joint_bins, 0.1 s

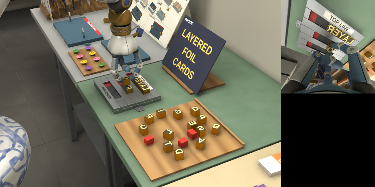R joints -5 40 -14 88 11 53 102, 579 -37 57, 0 1 -100, -41 -91 0, 29, tips 0 28 103, 18 11 147, -16 9 147. Torso joints 540. Base. Camera -186 -798 689, 62 56 -54, 65 -76 -4

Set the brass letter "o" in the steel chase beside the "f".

132 128 131 129 130 126 121 26 128 128 128 128 128 128 128 128 128 128 128 128 128
